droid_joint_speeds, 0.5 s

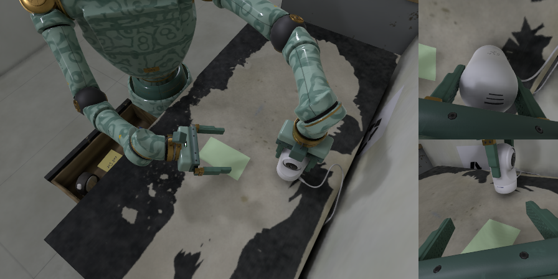R joints 65 -9 -35 64 -121 69 -76, 615 185 844, 7 95 -29, 100 -7 1, 110. L joints 99 36 -66 54 117 -125 18, 680 360 844, 1 0 -100, 65 76 0, 70. Torso joints 159. Camera 940 111 1464, -51 6 -86, 18 98 -4

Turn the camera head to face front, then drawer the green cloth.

[0.00, 0.00, 0.00, 0.00, 0.00, 0.00, 0.00, 0.00, -0.01, 0.12, -0.17, 0.72, 0.24, -0.01, 0.76, 0.46, 0.000]
